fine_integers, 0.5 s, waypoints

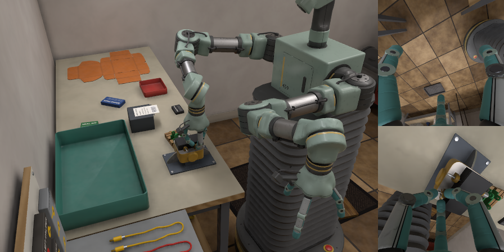R 487 -71 111, -1 -7 -100, -13 -99 7, 15, tips 0 -15 147, 13 8 146, -13 8 146. L 425 459 217, 0 0 -100, 0 -100 0, 142, tips 0 82 147, 71 -41 147, -71 -41 147. Base. Camera 942 894 903, -34 -76 -55, -90 43 -4
48701,-7063,11060,30682,-1937,-64,1461,0,-1533,14680,1329,771,14604,-1320,758,14645,42510,45861,21739,31392,2,-20,14210,0,8200,14657,7110,-4104,14653,-7110,-4103,14653,0,0,0

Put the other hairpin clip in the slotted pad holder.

48752,-7307,11077,30682,-1942,-64,178,0,-557,14688,625,345,14700,-1157,644,14641,42530,45852,21741,31390,1,-20,14210,0,8201,14657,7110,-4104,14653,-7110,-4104,14653,0,-4,-3
